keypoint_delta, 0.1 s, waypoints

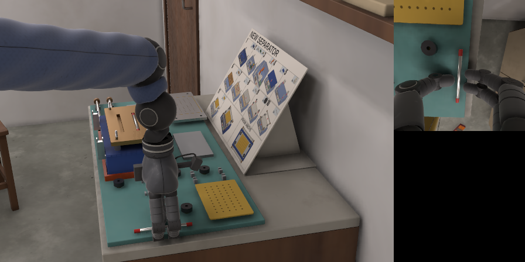R -83 636 935, 0 100 0, 19 0 -98, 17, tips 0 -21 158, 15 19 160, -15 19 160. Base. Camera 650, -1 41 91, 100 2 0

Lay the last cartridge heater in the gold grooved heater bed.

R500501500502499491498499509t500506500i500495500m500496500
